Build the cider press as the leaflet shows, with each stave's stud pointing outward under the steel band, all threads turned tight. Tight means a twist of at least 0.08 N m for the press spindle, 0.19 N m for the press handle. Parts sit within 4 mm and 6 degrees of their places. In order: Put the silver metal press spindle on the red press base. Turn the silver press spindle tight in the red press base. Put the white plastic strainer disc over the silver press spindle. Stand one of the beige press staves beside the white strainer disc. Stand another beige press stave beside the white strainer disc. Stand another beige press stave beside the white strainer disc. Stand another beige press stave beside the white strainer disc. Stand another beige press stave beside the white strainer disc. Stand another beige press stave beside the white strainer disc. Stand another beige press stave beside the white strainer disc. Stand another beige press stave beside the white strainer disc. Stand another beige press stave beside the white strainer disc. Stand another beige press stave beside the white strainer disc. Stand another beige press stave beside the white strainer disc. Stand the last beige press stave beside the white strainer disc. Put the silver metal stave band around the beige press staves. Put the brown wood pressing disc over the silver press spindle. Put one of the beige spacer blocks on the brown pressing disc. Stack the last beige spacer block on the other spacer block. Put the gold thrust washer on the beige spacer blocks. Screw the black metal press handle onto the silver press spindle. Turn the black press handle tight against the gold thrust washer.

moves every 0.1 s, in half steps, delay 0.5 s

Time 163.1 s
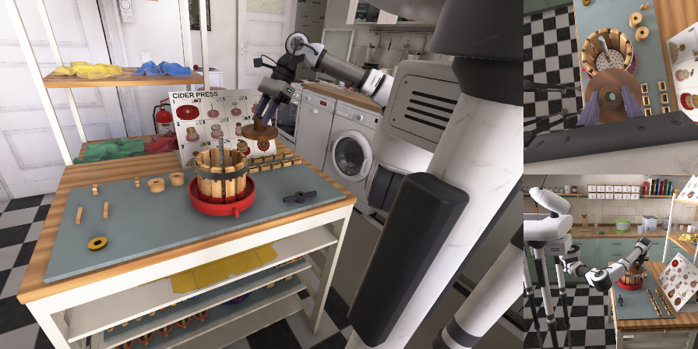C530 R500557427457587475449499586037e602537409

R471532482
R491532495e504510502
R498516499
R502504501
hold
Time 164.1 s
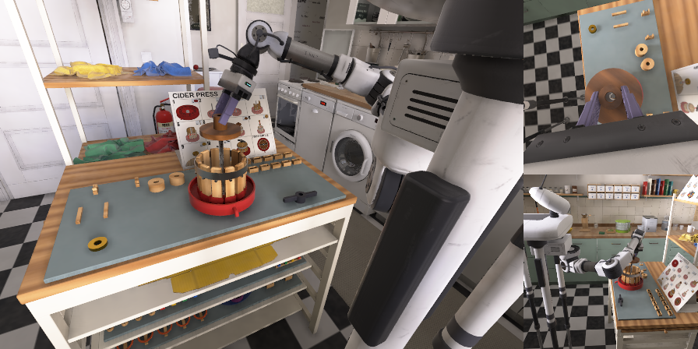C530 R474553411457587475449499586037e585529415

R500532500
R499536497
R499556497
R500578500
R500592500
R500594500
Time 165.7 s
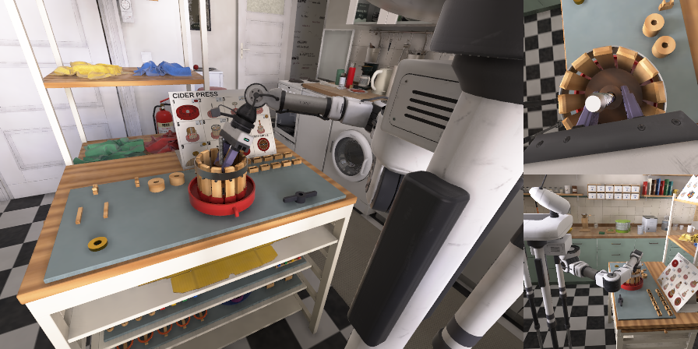C530 R474589412457587475449499586037e588547416

hold
R500474500
R498446499
R487418491504500497500
R470412480506500494504
R443436463507500488500
R422476451508500484506
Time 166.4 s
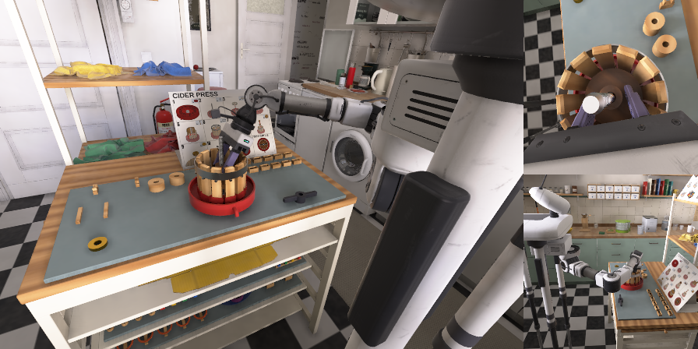C530 R474590412457587475449499586048e588548416

R409516449510500481500
R407538457513500480504
R405550474513500480500
R404554497513500480503
R407554525514500478500
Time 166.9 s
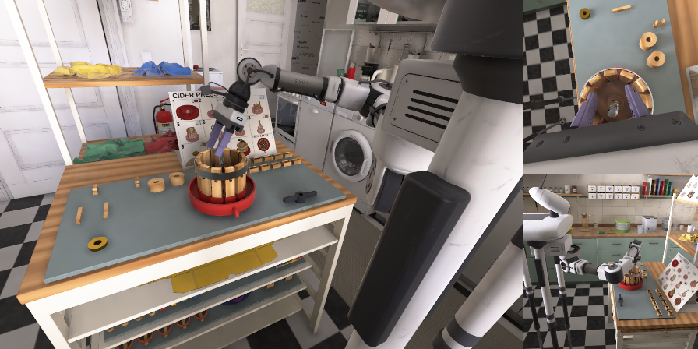C530 R470574409459588477449499586051e580536417

R411552548514500478500
R418550565515500481500
R426550576514500482504
R435552579511500483500
R445556573510502485500
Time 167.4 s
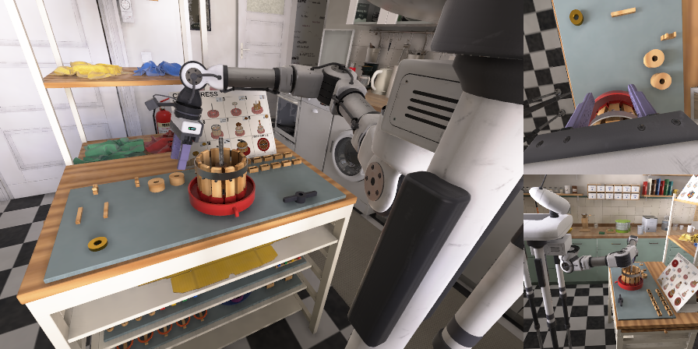C530 R445581400477596487449500586061e547528417

R465562549507500490500
R483558527506500497500
R496542512
R500520504
R502506501500500500500
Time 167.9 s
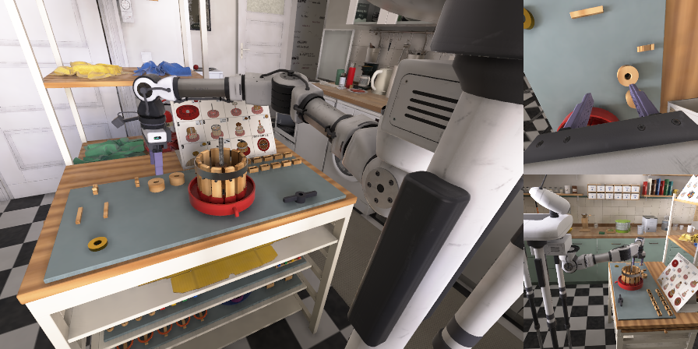C530 R426592413493600496449500586065e517533408

hold
hold
R499500502
hold
hold
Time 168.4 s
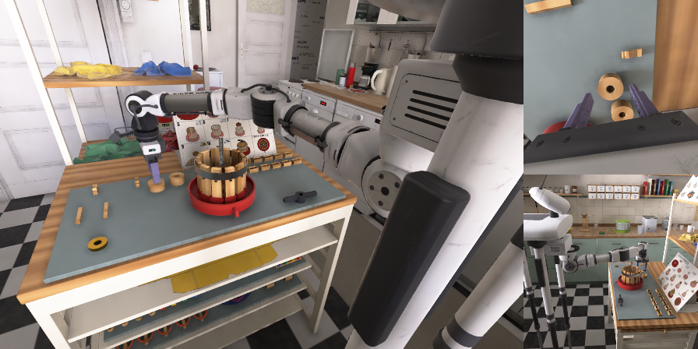C530 R419604422499600500449499586065e508540403

Re499488497
Re495472493
Re490460488
Re491454484
Re485454481
Re486458479
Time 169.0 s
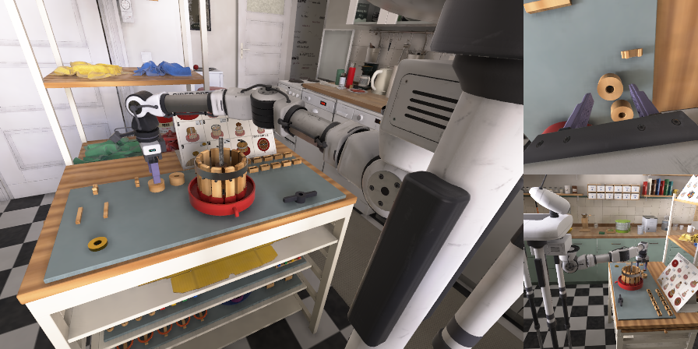C530 R419604422499600500449499586065e508540403

Re485460476
R502500501e485464476
Re483464473
Re485472476
hold
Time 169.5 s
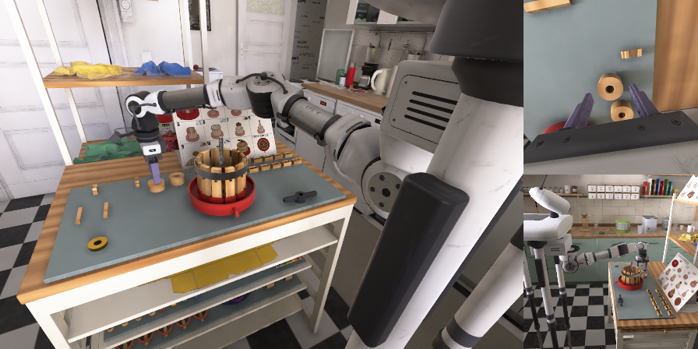C530 R419605422499600500449499586065e506531400

hold
hold
R500518500
R501534498e501526512
R501540498e504536518
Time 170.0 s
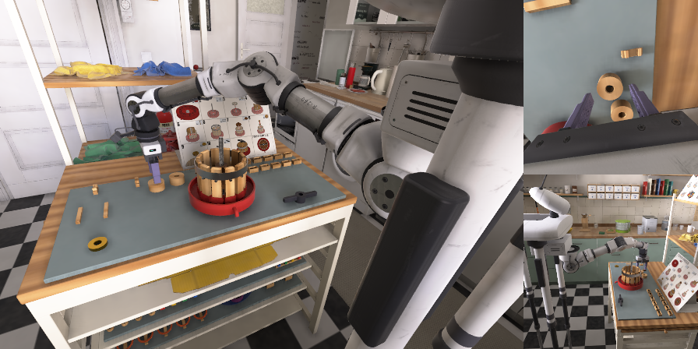C530 R419605422499600500449499586065e502522394

R500534500500500500460e505534516
R500522500500500500460e503524511
R499512497500500500460e502516508
R500502500500500500460
R500502500500500500490
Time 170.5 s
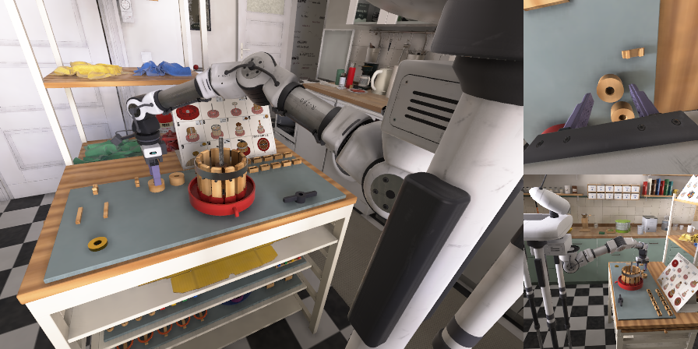C530 R419608422499600500449499586065e501524394

R500502500500500500490
R500502500500500500490
hold
hold
hold
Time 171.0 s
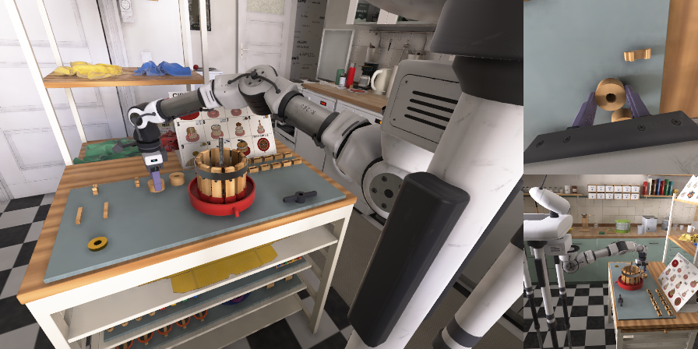C530 R419613422499600500449499586049e503530397

hold
R500478500e508498506
R503450499e518490512
R513418498e532472517
R527402496e542450515
R547400493e560442523
R562408490e574450531
R575420488e588468540
R582426487e594484541
R586430487e596498542
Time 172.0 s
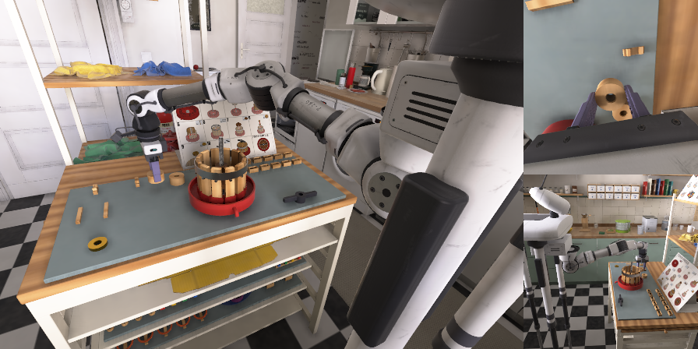C530 R421602421499600500449499586049e506527399

R587430485e591510537
R587428485e587504528
R589430486e585490516
R588430488e580490511
R587430485e578490507
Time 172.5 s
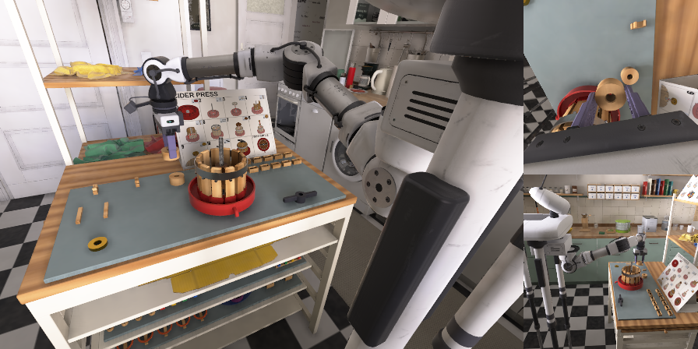C530 R436582419499600501449499586049e526516407

R587436485
R582448487
R559486491
R535522494
R513534498
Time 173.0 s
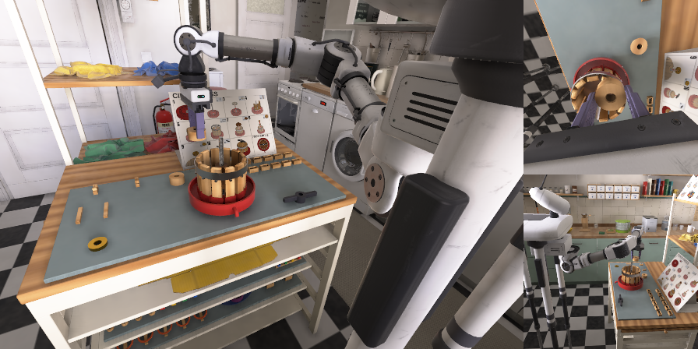C530 R458564415499600501449498586049e548515413

R503520499
R498506499500500500500
hold
R500500500
hold
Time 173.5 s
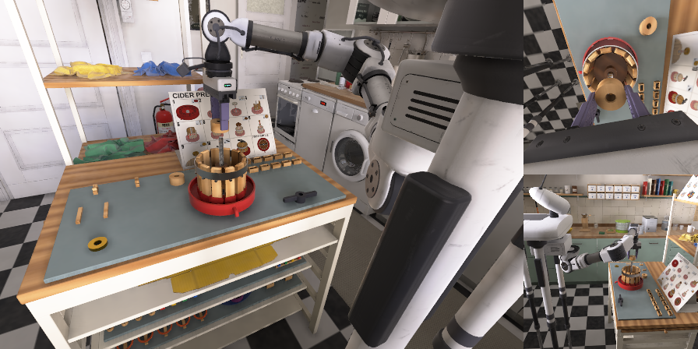C530 R476558412500600501449499586049e564513413

hold
R500510500
R500520500
R500528500
R502534501
R500552500
R500570500
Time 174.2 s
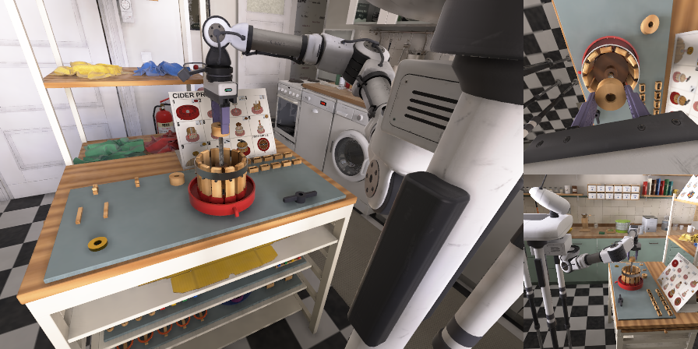C530 R476559412500600501449499586049e565514413

R500576500
R500570500
R500554500
R500538500500500500511
R500520500
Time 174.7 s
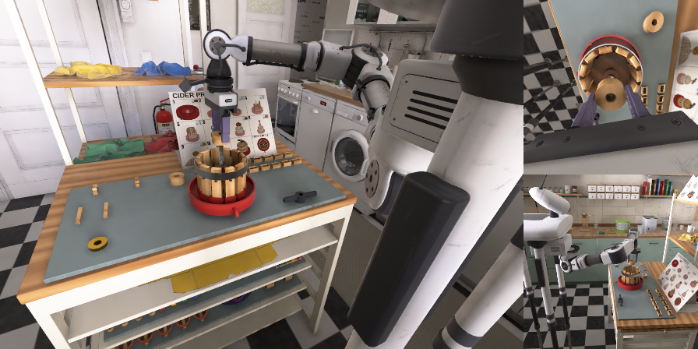C530 R476567412500600501449499586049e565517414

hold
hold
hold
hold
R500474500
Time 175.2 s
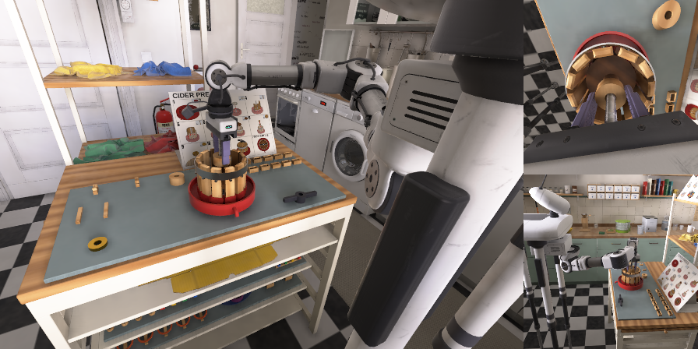C530 R476582412500600501449499586049e565524417

R495448502
R473428499
R447432497500500500503
R419468500
R402510505
R396538517
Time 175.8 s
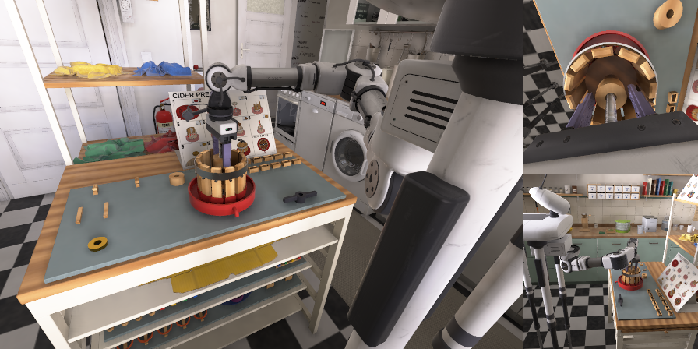C530 R476582412500600501449499586060e566524417

R399544532
R407544550
R419546563502500501503
R430558572
R444570567
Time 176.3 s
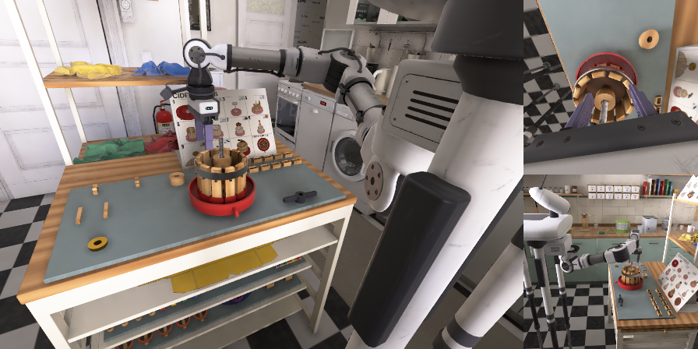C530 R461571413500600501449499586063e551520415

R463586553
R478594533
R491588518
R496570507
R501542503
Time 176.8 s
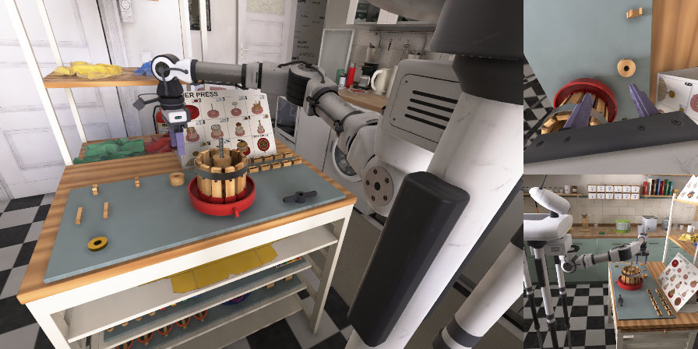C530 R439582425500600500449500586066e528529412

R502520501
hold
hold
hold
R498516499
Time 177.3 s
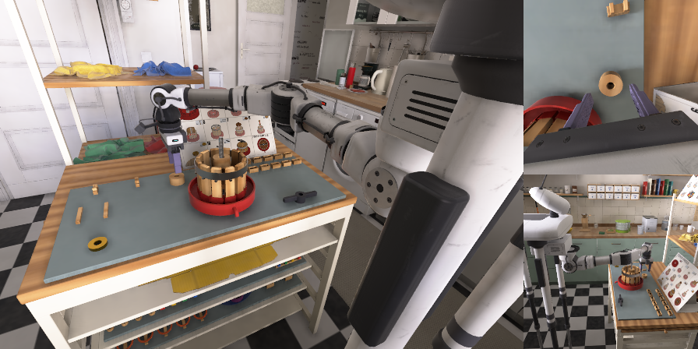C530 R433601433499600500449499586066e520540410

R498532499
R500540500
R500532500500500500460
R501522498500500500460
R500512500500500500460
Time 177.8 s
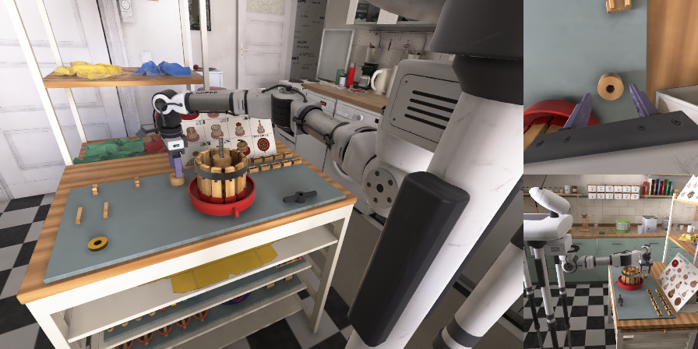C530 R433605433499600501449499586066e521542411

hold
R500500500500500500460
R500500500500500500460
R500500500500500500490
R500500500500500500490
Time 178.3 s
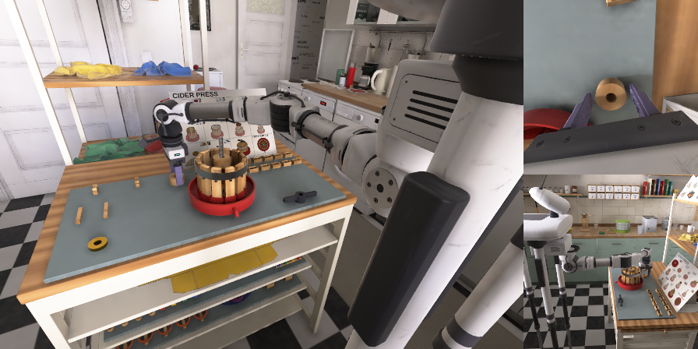C530 R433612433499600501449499586066e520545411

R500500500500500500490
R500500500
hold
hold
hold
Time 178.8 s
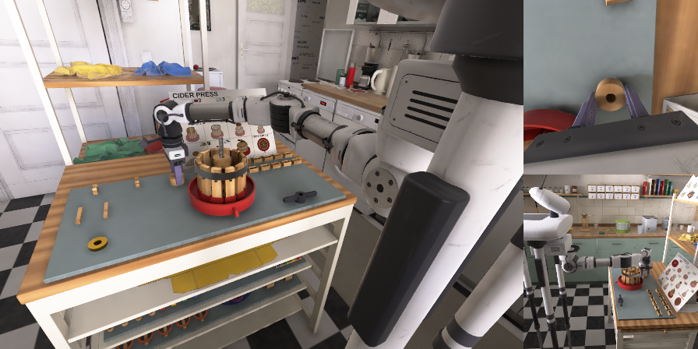C530 R433613433499600501449499586046e520546411

R500474500
R500444500
R503410499
R509394496
R517384493
R527384487
R540390480
R554398475
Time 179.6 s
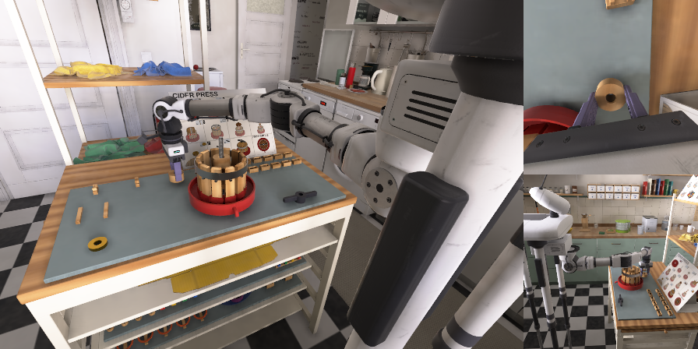C530 R433608433499600501449499586045e520543411

R569410469
R579420463
R588432458
R595444453
R600456453
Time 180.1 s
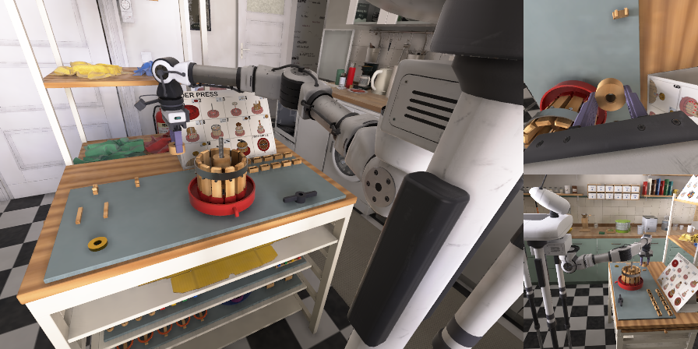C530 R438580430499600501449498586045e527529411

R597466454
R576486463
R553506474
R527514487
R510510494
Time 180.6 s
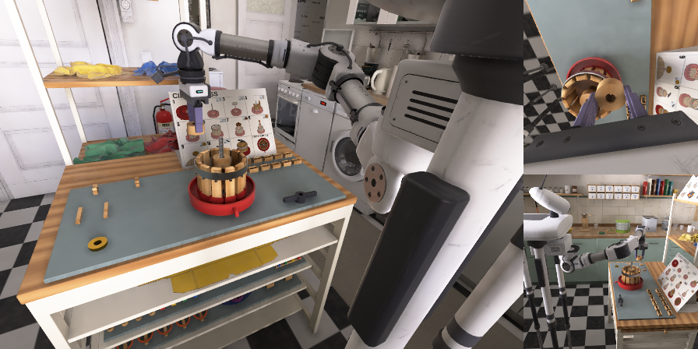C530 R459561421499600502449498586045e548516413

R501504498
hold
hold
R500512500
R500524500
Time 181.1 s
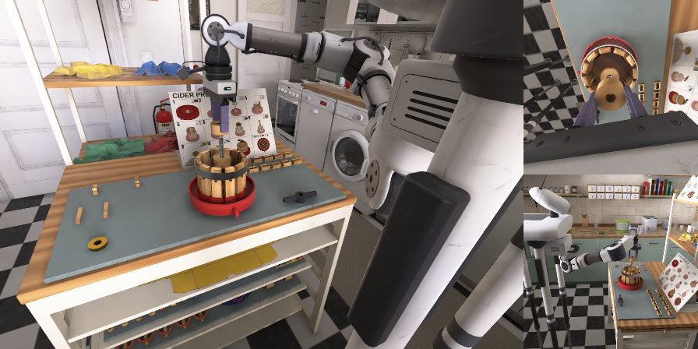C530 R475558412500600502449499586045e565513413

R500534500501500498500
R500538500
R500552500
R500564500
R500560500
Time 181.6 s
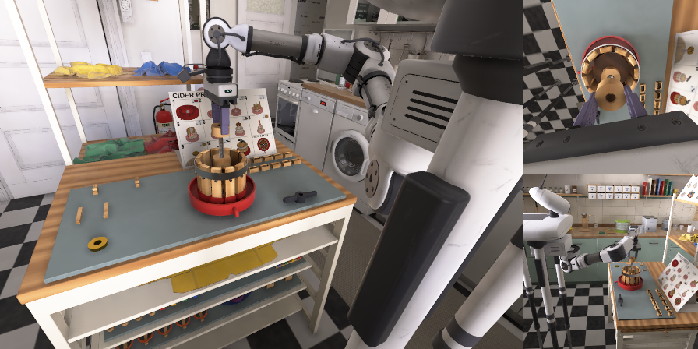C530 R476560412500600501449499586045e565514413

R500544500500500500515
R500522500
R500508500
hold
hold
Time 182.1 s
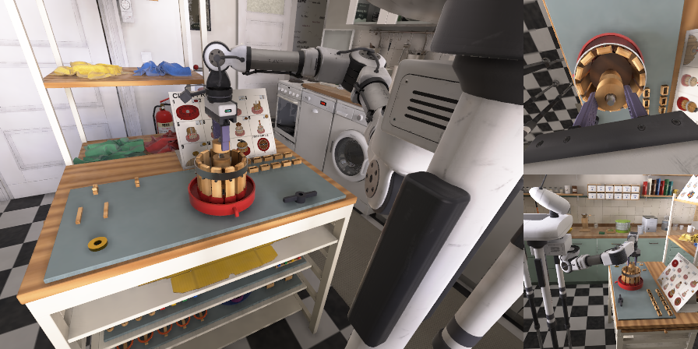C530 R476573412501600501449499586045e565519415

hold
hold
hold
R500472500
R494446494
